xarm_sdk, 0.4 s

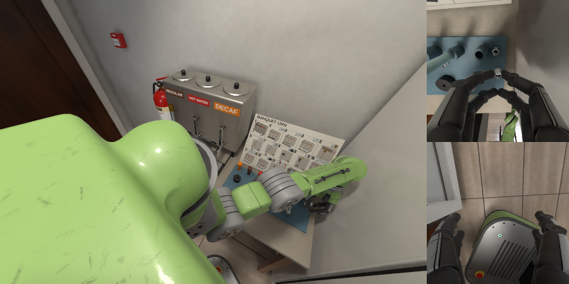R 224 -235 436, -3 -15 -99, -89 -45 9, 126, tips 18 -74 147, 18 74 147, -18 74 147, -18 -74 147. L 587 64 828, -16 -7 -98, 40 -92 0, 9, tips 19 12 147, 18 -13 146, -18 -7 145, -18 7 144. Base. Head 58 46. Camera 75 68 1513, 37 59 -72, 85 -53 0
right.set_servo_cartesian([224.3, -234.5, 435.5, 174.6, -6.8, -62.5])
right.set_gripper_position(850)
right.move_thumb(18.4, -73.9, 146.6)
right.move_index(18.4, 73.8, 146.7)
right.move_middle(-18.4, 73.8, 146.7)
right.move_ring(-18.4, -73.7, 146.7)
left.set_servo_cartesian([586.7, 64.3, 827.9, -179.9, 10.2, 23.6])
left.set_gripper_position(60)
left.move_thumb(18.6, 11.7, 146.6)
left.move_index(18.4, -13.2, 146.3)
left.move_middle(-18.4, -6.9, 144.6)
left.move_ring(-18.4, 7.1, 144.3)
base.move(0.0, 0.0, 0.0)
head.move(58.3, 45.7)

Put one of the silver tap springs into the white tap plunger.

right.move_thumb(18.4, -73.8, 146.7)
right.move_index(18.4, 73.6, 146.7)
right.move_middle(-18.4, 73.6, 146.7)
right.move_ring(-18.4, -73.6, 146.7)
left.set_servo_cartesian([567.6, 76.3, 839.9, -180.4, 7.5, 22.7])
left.set_gripper_position(0)
left.move_thumb(18.6, 6.3, 144.7)
left.move_index(18.4, -5.6, 143.6)
left.move_middle(-18.4, -5.4, 143.6)
left.move_ring(-18.4, 5.4, 143.7)
base.move(-0.1, 0.2, 0.0)
